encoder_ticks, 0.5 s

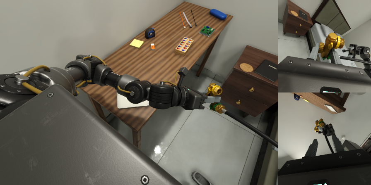R joints 34 47 -28 93 -67 43 -3, 480 -201 209, -6 99 -9, -80 -10 -59, 47. L joints 47 37 -82 128 13 -46 -97, 512 23 199, 71 -66 -26, -47 -71 53, 35. Torso joints 718. Camera 108 45 645, 46 37 -81, 62 -78 0
2439,2579,1729,3111,1285,2536,2011,47,2583,2469,1120,3499,2196,1523,946,35,718

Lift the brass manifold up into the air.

2165,2434,1882,3260,1490,2317,2280,47,2422,2351,1164,3494,2464,1537,684,0,719
